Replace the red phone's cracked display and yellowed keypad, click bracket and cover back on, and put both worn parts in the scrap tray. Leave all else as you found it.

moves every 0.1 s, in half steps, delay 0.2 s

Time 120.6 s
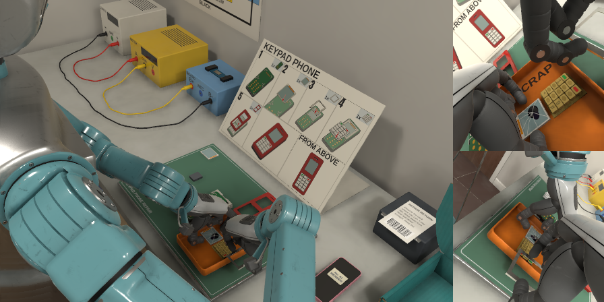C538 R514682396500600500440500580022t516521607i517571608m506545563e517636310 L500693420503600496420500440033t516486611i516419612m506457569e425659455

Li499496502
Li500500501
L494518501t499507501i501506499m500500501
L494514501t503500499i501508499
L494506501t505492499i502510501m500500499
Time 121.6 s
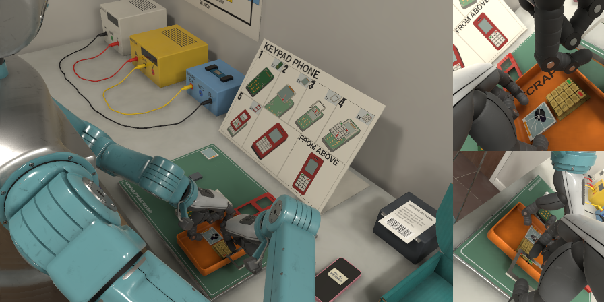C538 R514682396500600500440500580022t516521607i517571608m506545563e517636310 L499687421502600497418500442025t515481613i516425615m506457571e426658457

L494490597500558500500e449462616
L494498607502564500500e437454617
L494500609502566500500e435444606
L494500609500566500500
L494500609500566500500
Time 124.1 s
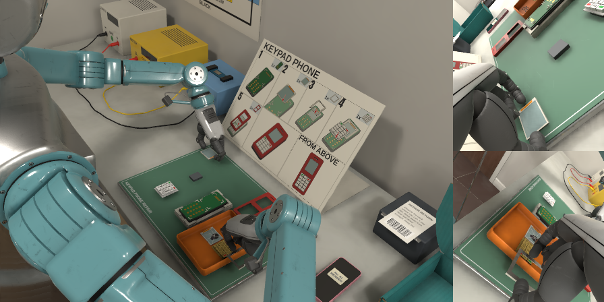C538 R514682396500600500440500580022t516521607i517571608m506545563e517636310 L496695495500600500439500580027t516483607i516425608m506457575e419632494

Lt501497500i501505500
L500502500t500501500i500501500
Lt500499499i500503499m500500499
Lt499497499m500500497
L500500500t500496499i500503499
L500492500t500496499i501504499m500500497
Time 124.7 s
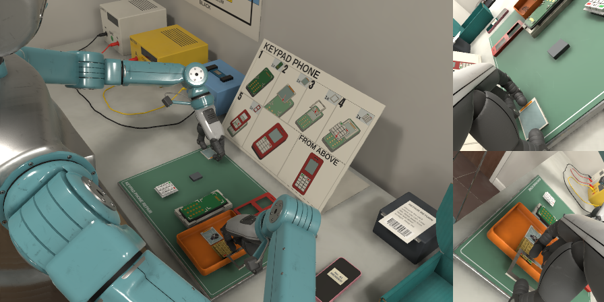C538 R514682396500600500440500580022t516521607i517571608m506545563e517636310 L496695495500600500439500580023t516480607i517428607m506457573e419632494

L500482500t500496499i501505499m500500497
L500464500t500495498i501507498m500500497
L500450498500498500500
L502454482500482500500t501493498i501508498m500500497
L503468460500464502500
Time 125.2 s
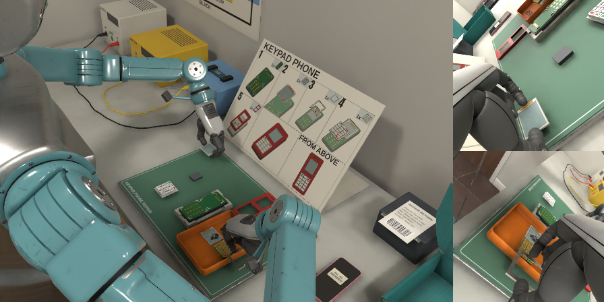C538 R514682396500600500440500580022t516521607i517571608m506545563e517636310 L496688495500600500439500579023t516480607i517428608m506457569e417630496

L503484441498448502500
L503494431498438500500t500492498i501509497m500500497e452506514
L503500425496434499500
L504500421496434499500
Rt501510497 L506500421496434499500m500499498
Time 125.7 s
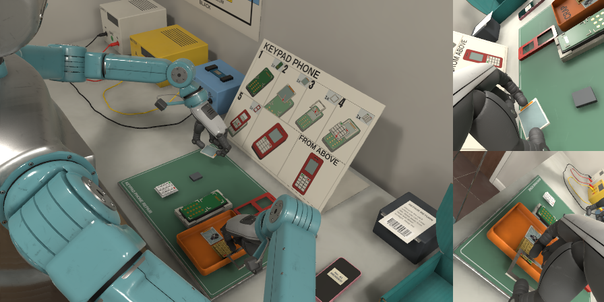C538 R514682396500600500440500580022t516521607i517571608m506545563e517636310 L497684478499600499407499537023t517480607i517428608m506456565e405631500

L505500423496434499500
L507500426498432500500
L506498428498432500500
L506498428498432498500
L506500430498434498500
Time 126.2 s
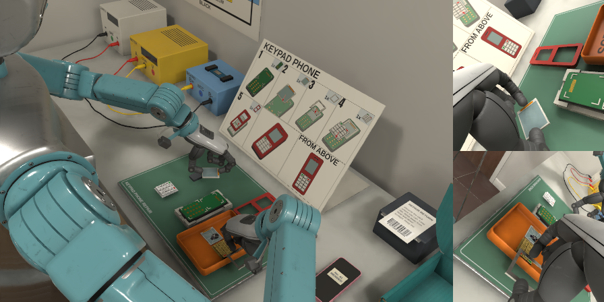C538 R514682396500600500440500580023t516520608i517571608m506545563e517636310 L498684457501600497403500476023t517480607i517428608m506455563e409642491

L506508438498442500500
L503518449500454500500
L502522472500474500500
L500522490
L500514500
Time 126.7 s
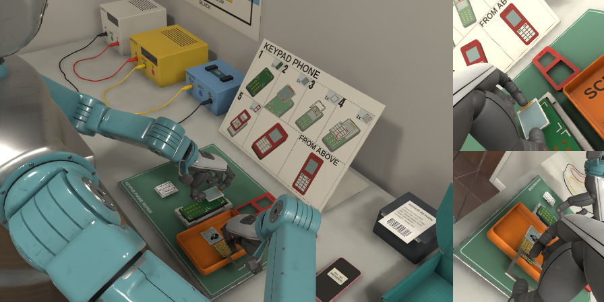C538 R514682396500600500440500580023t516520608i517571608m506545563e517636310 L499687444503600497420500441023t517480607i517428608m506455563e419653475

L500506500
hold
hold
L498502502497500497500
L495502503495500495500
L497504503495500495500
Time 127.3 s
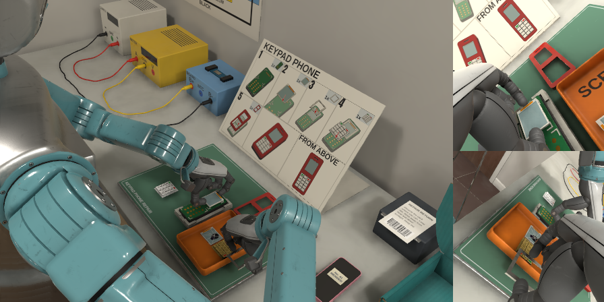C538 R514682396500600500440500580023t516520608i517571608m506545563e517636310 L499689444504600496420500440023t517480607i517428608m506455563e418653475

L500504502
L500506500
L500508500
L500506500
hold
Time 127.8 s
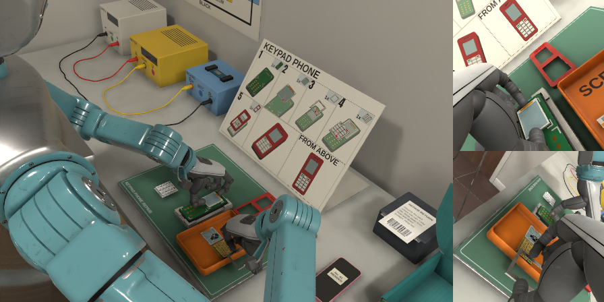C538 R514682396500600500440500580023t516520608i517571608m506545563e517636310 L498690444506600493420501440023t517480607i517428608m506455563e416654475

hold
L500502500
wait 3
Lt499492497
hold
hold
Lt499493498i502508497
Lt500497499i501504499
Lt500501500i499500500
Li499499500
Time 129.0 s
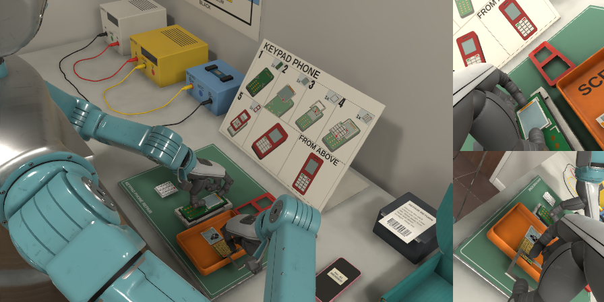C538 R514682396500600500440500580023t516520608i517571608m506545563e517636310 L498690444506600493420501440023t517480607i517428608m506455563e416654475

Lt500502500i500498500
Lt500503500i500497500
L500500500t499504501i500495500
Lt498506502i499494500m500501505
Li499496500m500500506
Lm500500506
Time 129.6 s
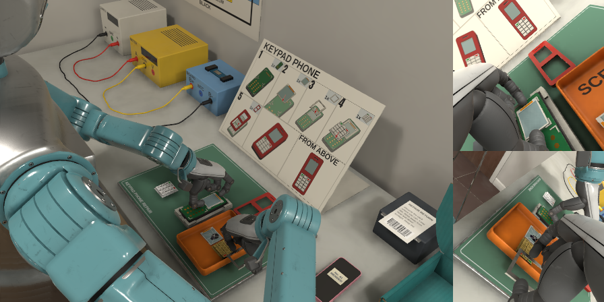C538 R514682396500600500440500580023t516520608i517571608m506545563e517636310 L498690445506600493420501440029t516483607i516424608m506455563e416654475

Lt500503501i500500499m500500506
Lt500503501m500501505
hold
L498502500t500502501m500500502
L498500500
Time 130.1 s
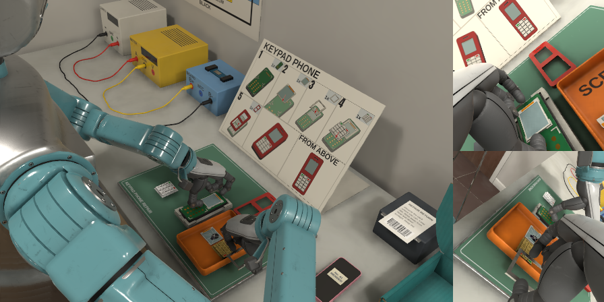C538 R514682396500600500440500580023t516520608i517571608m506545563e517636310 L499690445506600493420501440033t515487608i516422607m506457573e416654475

L500494500t500501501
L500488500
L493476505500514500500t500498499e494484525
L480468514500532500500t501497498
L468474525500548500500
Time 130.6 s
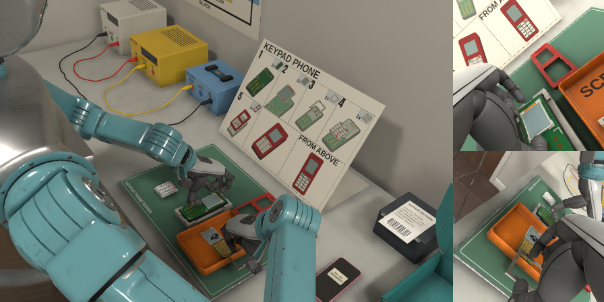C538 R514682396500600500440500580023t516520608i517571608m506545563e517636310 L498687445505600493418500443033t515487609i516422607m506456574e416653477

L458488531500558500500
R492502519 L455496535500564500500
R483504547 L455500535500566500500
R474504576498500502500 L455502535498568500500
R469506593 L456502533498568502500
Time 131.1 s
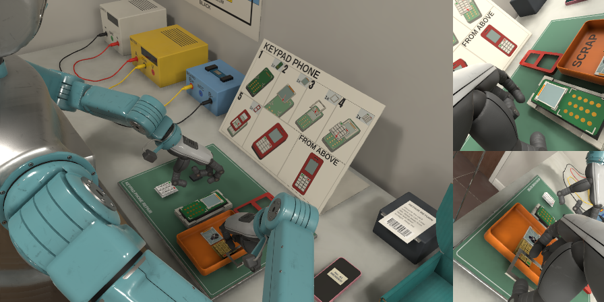C538 R512683403500600500440500580023t516520608i517571608m506545563e518638314 L486684454501600492400501500031t516485607i516422607m506456574e400642494

R465506601500500502500 L456500533500566502500
R464504603500500502500 L455500535500566500500
R464502603500500502500 L455498535498566500500
R464500603500500502500 L457494535498566502500
R467504591 L461492528500560500500
